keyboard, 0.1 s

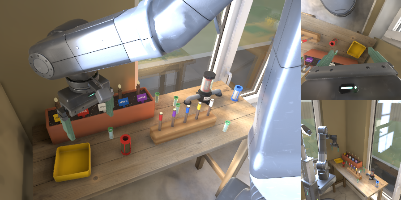R -139 398 385, 0 100 0, -68 0 -73, 110. Base. Camera 684, 3 63 77, 100 -4 0

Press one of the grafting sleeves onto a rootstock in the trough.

> f1 B 21 -4 0.0
